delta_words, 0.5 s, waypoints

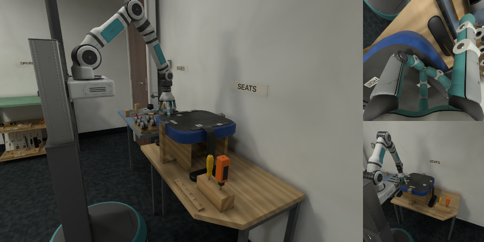R -94 352 1308, 2 100 -4, 89 0 46, 6, tips 0 -11 132, 100 -33 140, 7 9 132, -5 8 132, -89 -29 145. Base. Camera 608, 0 30 96, 100 -1 0

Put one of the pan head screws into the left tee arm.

R right 0 tipaway 0 open 1t500499500i501500500m501501500r500500499l501500500 B500500500
